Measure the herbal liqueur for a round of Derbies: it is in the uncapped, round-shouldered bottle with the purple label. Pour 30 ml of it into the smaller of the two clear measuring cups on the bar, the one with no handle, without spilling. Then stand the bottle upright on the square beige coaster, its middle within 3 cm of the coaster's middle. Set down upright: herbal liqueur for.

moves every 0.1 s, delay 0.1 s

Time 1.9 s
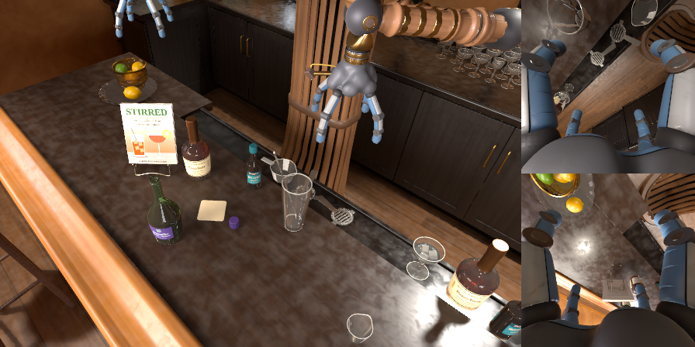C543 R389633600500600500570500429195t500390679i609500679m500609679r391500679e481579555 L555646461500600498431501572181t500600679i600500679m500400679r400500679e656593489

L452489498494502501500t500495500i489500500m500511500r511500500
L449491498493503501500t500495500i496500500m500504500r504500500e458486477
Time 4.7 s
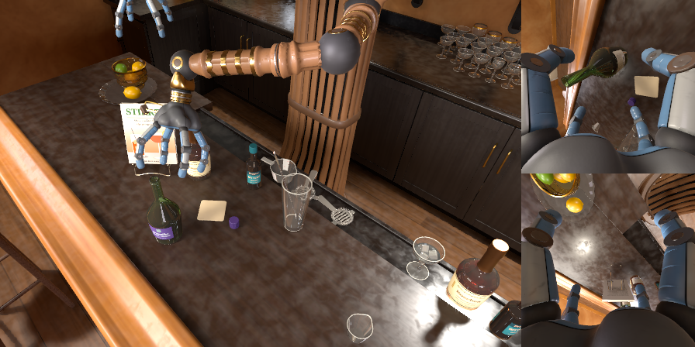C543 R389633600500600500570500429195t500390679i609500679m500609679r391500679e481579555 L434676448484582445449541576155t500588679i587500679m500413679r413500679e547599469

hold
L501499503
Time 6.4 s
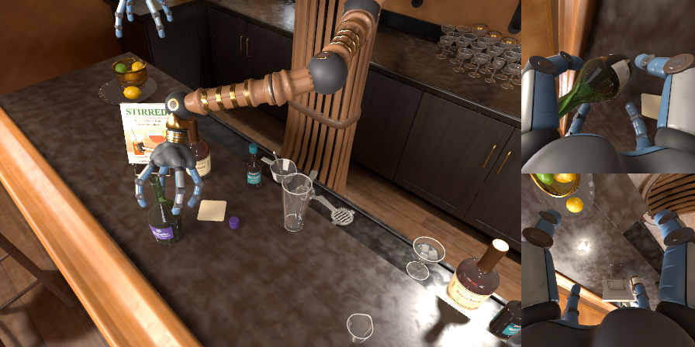C543 R389633600500600500570500429195t500390679i609500679m500609679r391500679e481579555 L430701433485582445449541576124t500575679i569500679m500431679r431500679e542614471

L497521489e492518505
L497513492e492511505
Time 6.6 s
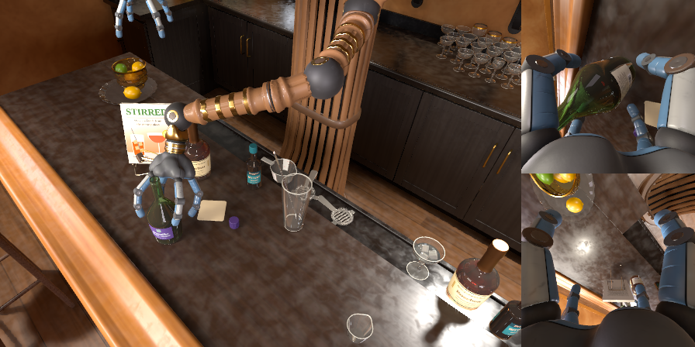C543 R389633600500600500570500429195t500390679i609500679m500609679r391500679e481579555 L429707429484582445449541576135t500578679i576500679m500423679r423500679e540619472

L499509495
L500504498
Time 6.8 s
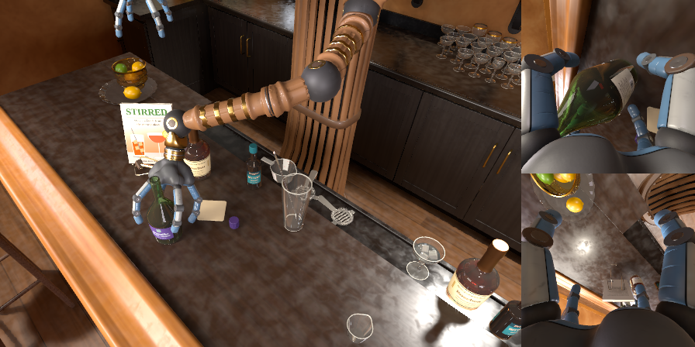C543 R389633600500600500570500429195t500390679i609500679m500609679r391500679e481579555 L428711427484582445449541576137t500578679i578500679m500422679r422500679e539621472

hold
L500499502
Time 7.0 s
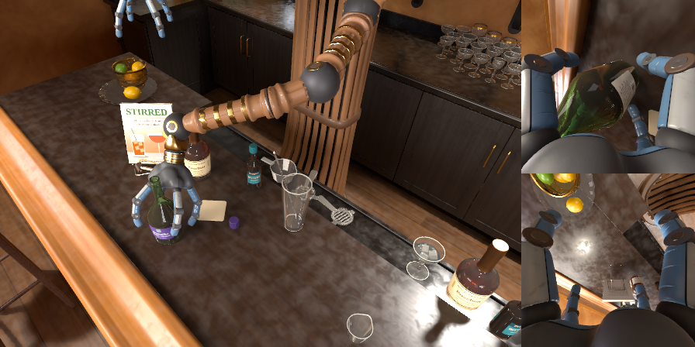C543 R389633600500600500570500429195t500390679i609500679m500609679r391500679e481579555 L428712426484582445449541576137t500578679i578500679m500422679r422500679e539622472

hold
hold
hold
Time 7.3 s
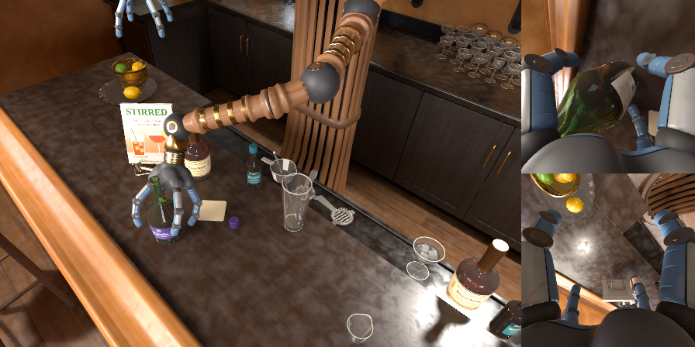C543 R389633600500600500570500429195t500390679i609500679m500609679r391500679e481579555 L428712426484582445449541576137t500578679i578500679m500422679r422500679e539622472

L501498502
hold
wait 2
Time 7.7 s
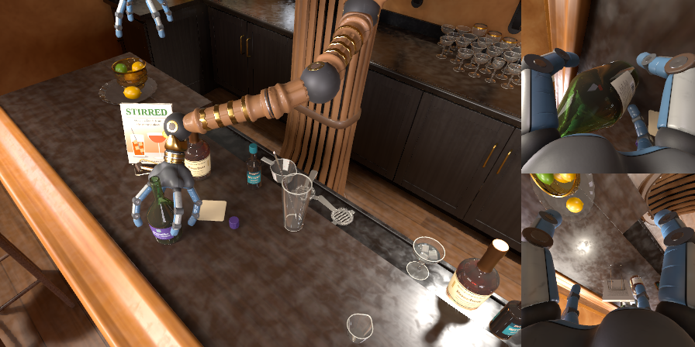C543 R389633600500600500570500429195t500390679i609500679m500609679r391500679e481579555 L428712426484582445449541576137t500578679i578500679m500422679r422500679e539622472

Lt500495500i495500500m500505500r505500500
hold
Lt500495500i495500500m500505500r505500500
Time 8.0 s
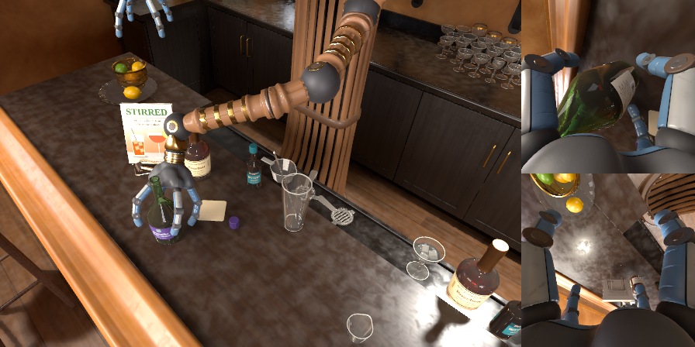C543 R389633600500600500570500429195t500390679i609500679m500609679r391500679e481579555 L428712426484582445449541576133t500576679i576500679m500424679r424500679e539622472

Lt500496500i495500500m500505500r505500500
Lt500496500i495500500m500505500r505500500
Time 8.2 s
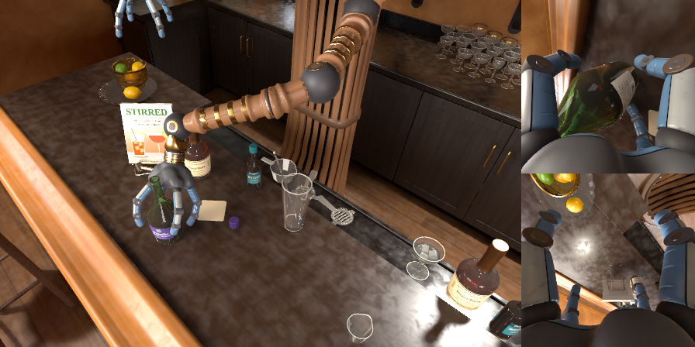C543 R389633600500600500570500429195t500390679i609500679m500609679r391500679e481579555 L428712426484582445449541576127t500573679i573500679m500427679r427500679e539622472

Lt500495500i495500500m500505500r505500500
Lt500495500i495500500m500505500r505500500
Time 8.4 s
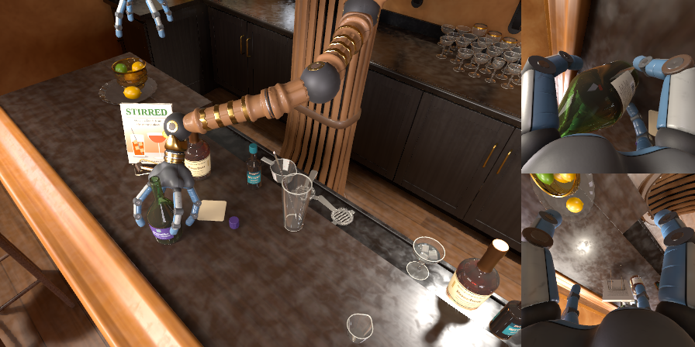C543 R389633600500600500570500429195t500390679i609500679m500609679r391500679e481579555 L428712426484582445449541576121t500571679i570500679m500430679r430500679e539622472

Lt500495500i495500500m500505500r505500500
Lt500495500i495500500m500505500r505500500
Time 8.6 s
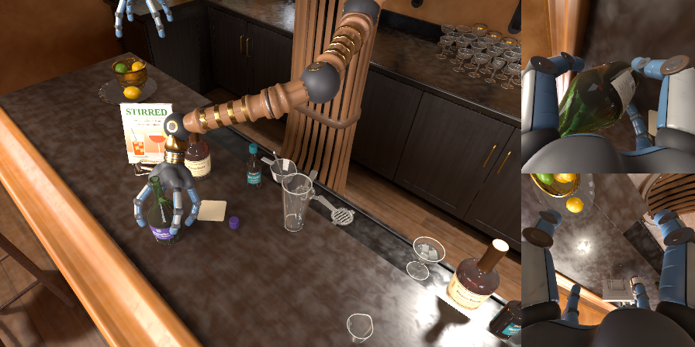C543 R389633600500600500570500429195t500390679i609500679m500609679r391500679e481579555 L428712426484582445449541576115t500567679i567500679m500432679r432500679e539622472

Lt500495500i495500500m500505500r505500500
Lt500495500i495500500m500505500r505500500
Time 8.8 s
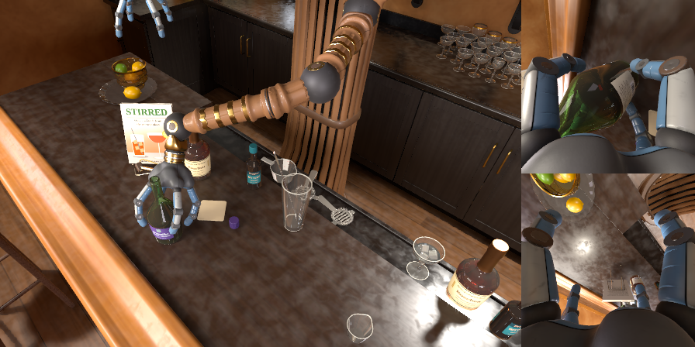C543 R389633600500600500570500429195t500390679i609500679m500609679r391500679e481579555 L428712426484582445449541576110t500564679i565500679m500435679r435500679e539622472

Lt500495500i495500500m500505500r505500500
Lt500495500i495500500m500505500r505500500
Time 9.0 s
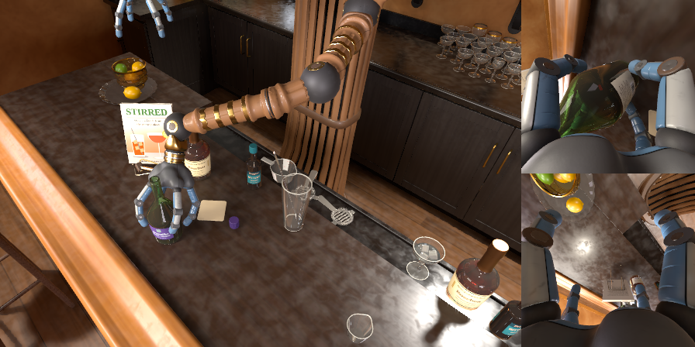C543 R389633600500600500570500429195t500390679i609500679m500609679r391500679e481579555 L428712426484582445449541576104t500561679i562500679m500438679r438500679e539622472

Lt500495500i495500500m500505500r505500500
Lt500495500i501500500m500505500r505500500
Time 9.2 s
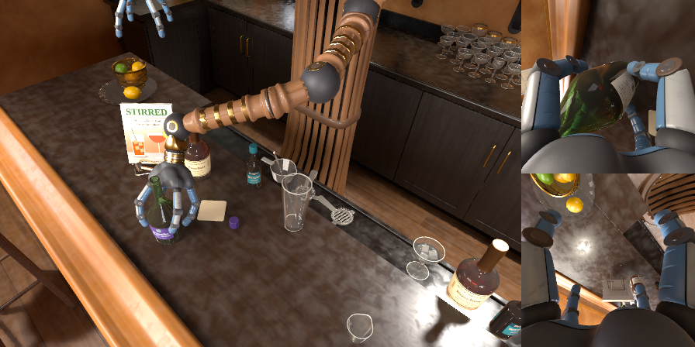C543 R389633600500600500570500429195t500390679i609500679m500609679r391500679e481579555 L428712426484582445449541576098t500558679i560500679m500441679r441500679e539622472

Lt500499500i501500500m500500501r505500500
Lt500493498i490500498m500509498r509500498
Lt500480494i470500492m500528492r526500492
Lt500469488i455500483m500544482r542500483
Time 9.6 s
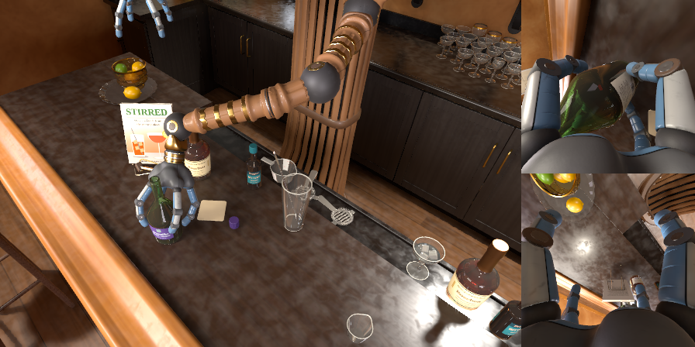C543 R389633600500600500570500429195t500390679i609500679m500609679r391500679e481579555 L428712426484582445449541576095t500557679i560500679m500442679r443500679e539622472

Lt500467487i452500480m500546480r545500480
Li454500481r545500481
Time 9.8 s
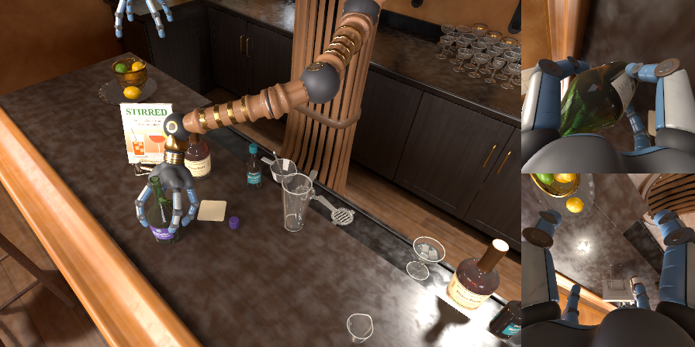C543 R389633600500600500570500429195t500390679i609500679m500609679r391500679e481579555 L428712426484582445449540576091t500555678i557500678m500444678r445500678e539622472

Lm501545481
hold
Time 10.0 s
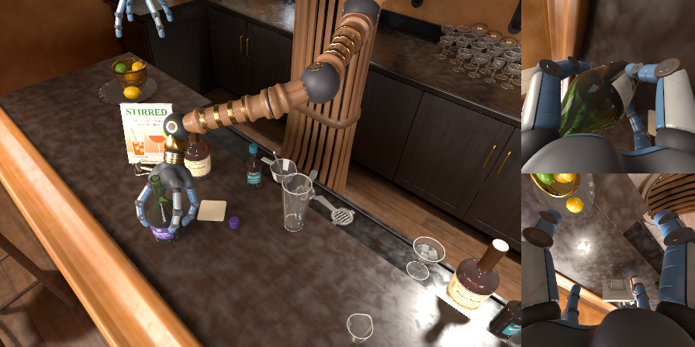C543 R389633600500600500570500429195t500390679i609500679m500609679r391500679e481579555 L428712426484582446449540576090t500554678i556500678m499445678r445500678e539622472

hold
hold
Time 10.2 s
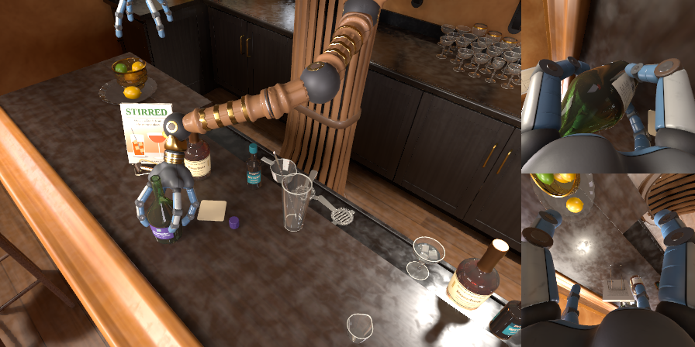C543 R389633600500600500570500429195t500390679i609500679m500609679r391500679e481579555 L428712426484582446449540576090t500554678i556500678m499445678r445500678e539622472

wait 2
L501497501
hold
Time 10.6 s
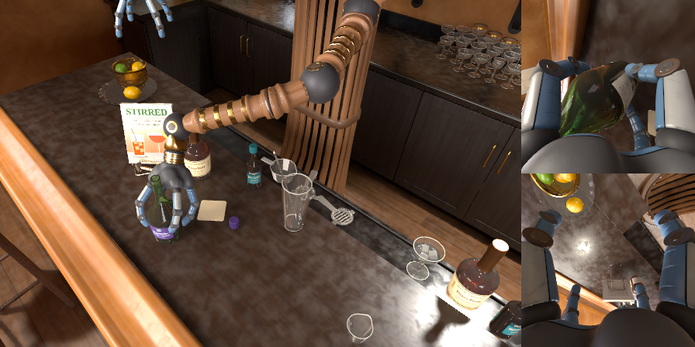C543 R389633600500600500570500429195t500390679i609500679m500609679r391500679e481579555 L428712426484582446449540576090t500554678i556500678m499445678r445500678e539622472

hold
L501489502
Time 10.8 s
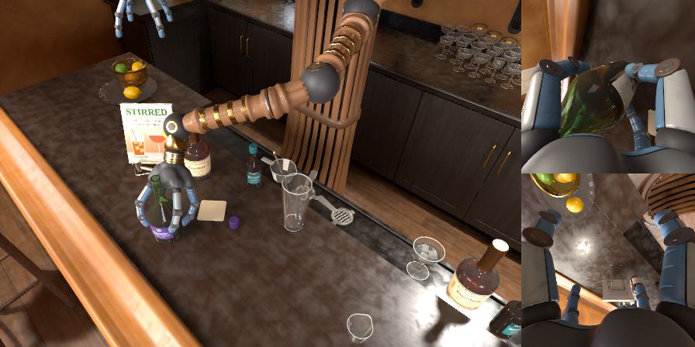C543 R389633600500600500570500429195t500390679i609500679m500609679r391500679e481579555 L428712426484583446449540576090t500554678i556500678m499445678r445500678e539622472

L501480501500500500500m502544481
L500469501e498486500
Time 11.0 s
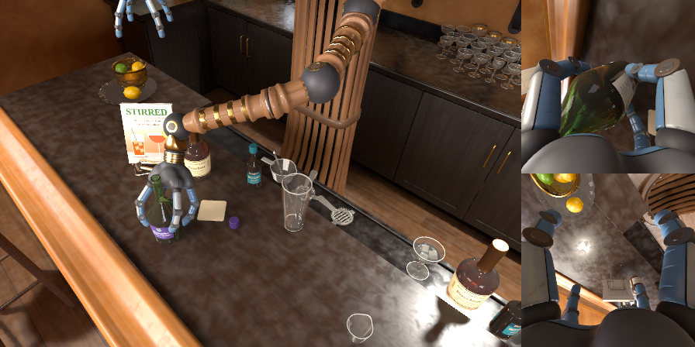C543 R389633600500600500570500429195t500390679i609500679m500609679r391500679e481579555 L428711426484583446449540576089t500554678i555501678m499446678r445500678e539621472

L500463502501500500500e497480500
L500460504502500500500
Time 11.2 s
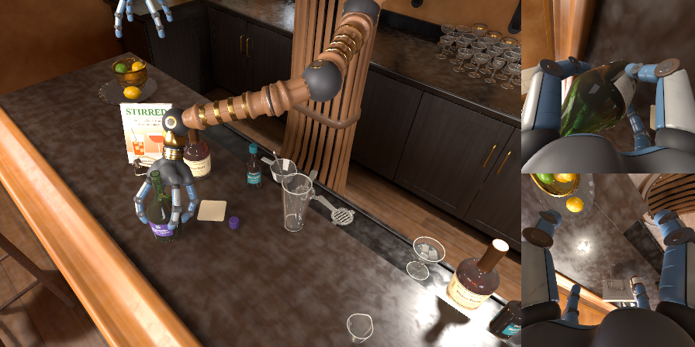C543 R389633599500600500570500429195t500390679i609500679m500609679r391500679e481579555 L428706426484583446449540576089t500554678i555501678m499446678r445500678e540618472

L501467504
L500480503
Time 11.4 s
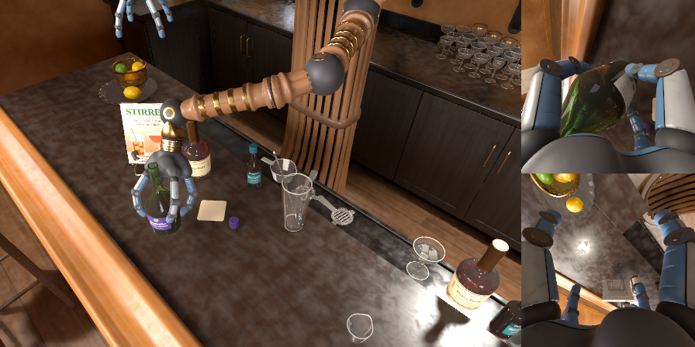C543 R389633600500600500570500429195t500390679i609500679m500609679r391500679e481579555 L428699426484584448449539577089t500554678i555501678m499445678r445500678e541614471

L500492502
hold
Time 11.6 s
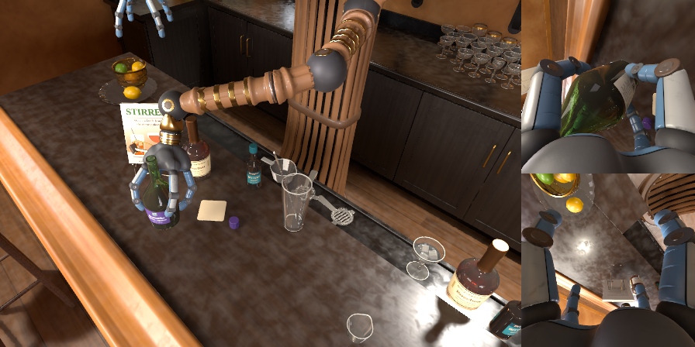C543 R389633600500600500570500429195t500390679i609500679m500609679r391500679e481579555 L428694426484584448449538577089t500554678i555501678m499445678r445500678e542612471

Li456498482m504544481r545500481
L502495502
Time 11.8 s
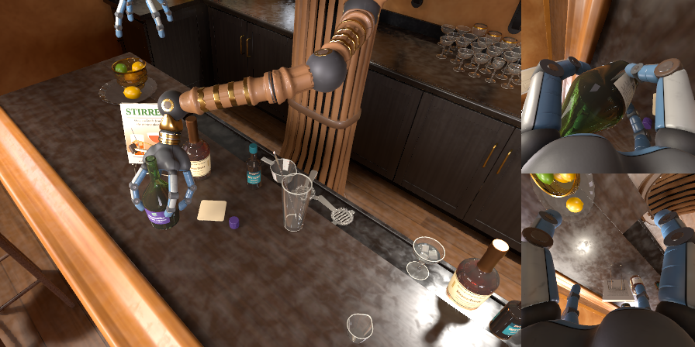C543 R389633600500600500570500429195t500390679i609500679m500609679r391500679e481579555 L428694426484584448449538577089t500554678i555501678m499445678r445500678e541612471

L507493497500499501500
L514490491501498504500
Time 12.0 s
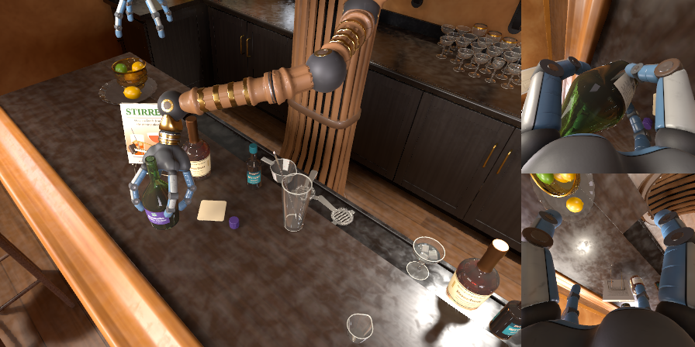C543 R389633600500600500570500429195t500390679i609500679m500609679r391500679e481579555 L428695426484584448449538577089t500554678i555501678m499445678r445500678e542612471

L522489483503497506500e523499490
L528491478504496508500e531501489
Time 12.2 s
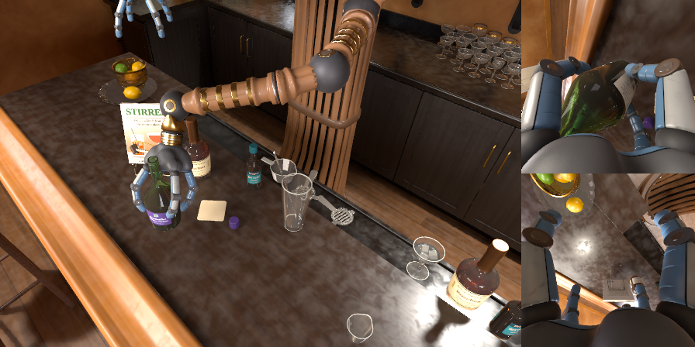C543 R389633600500600500570500429195t500390679i609500679m500609679r391500679e481579555 L430693424483584448447537577089t500554678i556501678m499445678r445500678e545612469

Re497504499 L534492471504494512500e541508488
Re497504499 L538495469505493514500e548514489
